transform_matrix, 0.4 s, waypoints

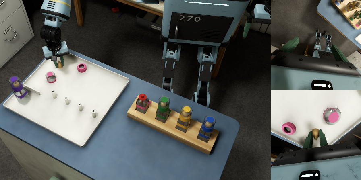R 214 -657 839, 0 -1 -100, 47 -88 1, 21. L 273 207 1197, 0 0 -100, 0 -100 0, 110. Base. Camera 1186 -163 2019, -59 -7 -81, -12 99 0
right matrix: 0.881 0.473 -0.003 0.214 0.473 -0.881 -0.009 -0.657 -0.007 0.006 -1.000 0.839; gripper: 0.021
left matrix: 1.000 -0.001 0.002 0.273 -0.001 -1.000 -0.003 0.207 0.002 0.003 -1.000 1.197; gripper: 0.110
base: 0.000 0.000 0.000

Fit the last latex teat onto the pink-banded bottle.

right matrix: 0.737 0.675 -0.006 0.268 0.675 -0.737 -0.010 -0.539 -0.011 0.003 -1.000 0.905; gripper: 0.020
left matrix: 1.000 -0.001 0.003 0.273 -0.001 -1.000 -0.003 0.207 0.003 0.003 -1.000 1.197
